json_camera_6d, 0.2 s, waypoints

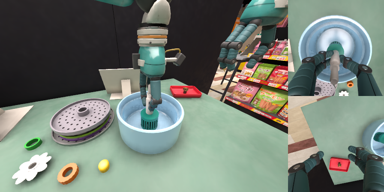R 268 -90 267, 0 86 50, -98 9 -16, 62, tips 0 -40 146, 12 39 147, -12 39 147. L 17 21 275, 0 86 51, 23 49 -84, 11, tips 0 15 145, 12 -13 146, -12 -13 146. Base. Head -11 30. Camera 251, 0 -87 -50
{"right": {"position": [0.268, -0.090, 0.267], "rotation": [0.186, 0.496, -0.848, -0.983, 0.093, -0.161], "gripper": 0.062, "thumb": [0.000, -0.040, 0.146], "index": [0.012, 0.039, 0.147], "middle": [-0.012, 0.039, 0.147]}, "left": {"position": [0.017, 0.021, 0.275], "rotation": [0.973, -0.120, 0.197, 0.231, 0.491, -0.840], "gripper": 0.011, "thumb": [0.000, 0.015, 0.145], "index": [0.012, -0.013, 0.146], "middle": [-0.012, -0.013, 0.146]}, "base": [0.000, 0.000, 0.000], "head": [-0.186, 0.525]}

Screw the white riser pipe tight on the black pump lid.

{"right": {"position": [0.268, -0.090, 0.267], "rotation": [0.186, 0.496, -0.848, -0.983, 0.093, -0.161], "gripper": 0.063, "thumb": [0.000, -0.040, 0.146], "index": [0.012, 0.039, 0.147], "middle": [-0.012, 0.040, 0.147]}, "left": {"position": [0.016, 0.020, 0.274], "rotation": [0.970, 0.118, -0.214, -0.245, 0.489, -0.837], "gripper": 0.000, "thumb": [0.000, -0.010, 0.131], "index": [0.012, 0.005, 0.137], "middle": [-0.012, 0.006, 0.137]}, "base": [0.000, 0.000, 0.000], "head": [-0.184, 0.524]}
